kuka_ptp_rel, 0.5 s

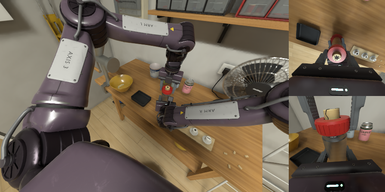R joints 108 -13 -133 97 -29 -62 -12, 550 158 106, 88 39 -26, 41 -91 0, 51. L joints 127 24 -124 88 -75 33 157, 535 151 194, 0 0 -100, 15 -99 0, 59. Torso joints 713. Base. Camera 123 45 570, 58 37 -73, 54 -84 0

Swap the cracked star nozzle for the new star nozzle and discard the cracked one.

R: GRIP(38.2)
L: PTP_REL {A1 0.01, A2 0.03, A3 0.12, A4 0.07, A5 -0.16, A6 -0.06, A7 0.33}
L: GRIP(74.2)
